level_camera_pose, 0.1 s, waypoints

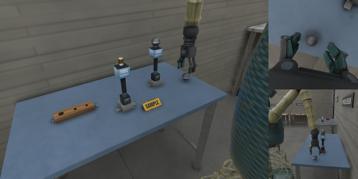R 305 437 923, 0 100 1, -51 -1 86, 80. Base. Camera 526, -3 53 85, 100 6 0
R576609481500600501449499586080 B500500500

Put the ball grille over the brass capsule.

R576614479500600501434499575080
